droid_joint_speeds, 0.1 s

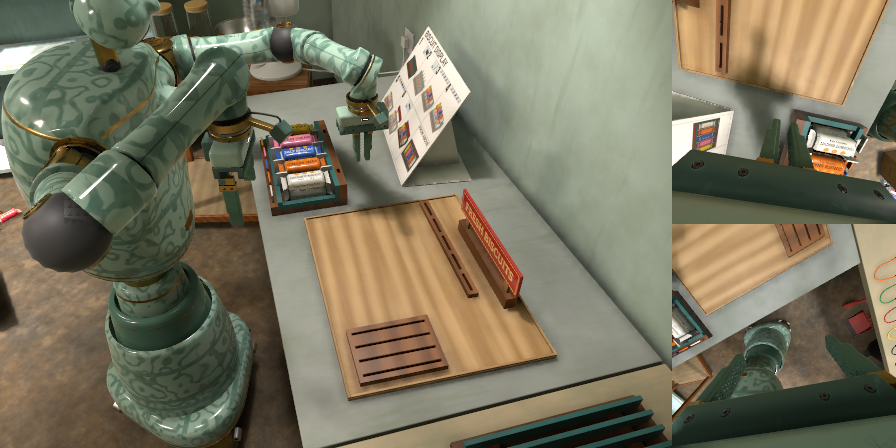R joints 141 57 -98 122 -102 125 -158, 370 -243 314, 0 0 -100, 0 -100 0, 110. L joints 102 20 -85 77 130 -117 19, 570 100 162, 0 -1 -100, -97 -23 0, 12. Torso joints 273. Base. Camera 566 -911 838, -5 75 -66, 100 3 -3

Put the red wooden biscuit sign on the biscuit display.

[0.00, 0.00, 0.00, 0.01, 0.00, 0.00, 0.00, 0.00, 0.00, 0.00, 0.00, 0.01, 0.00, 0.00, 0.01, 0.89, 0.000, 0.047, -0.037, 0.00]
